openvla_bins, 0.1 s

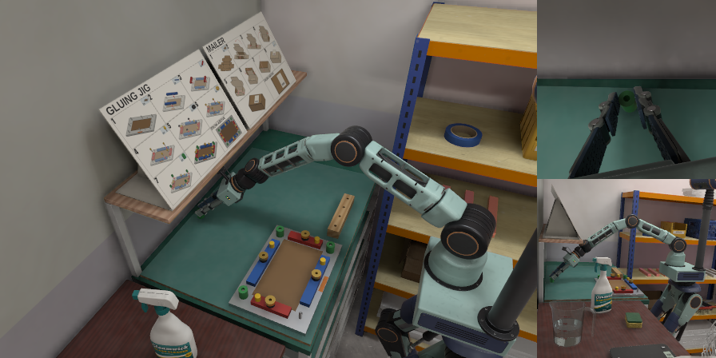R -241 107 1417, -73 48 49, 13 -62 78, 26. Base. Camera 1010, -3 -79 -62

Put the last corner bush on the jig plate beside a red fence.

139 131 117 128 120 121 0 128 128 128
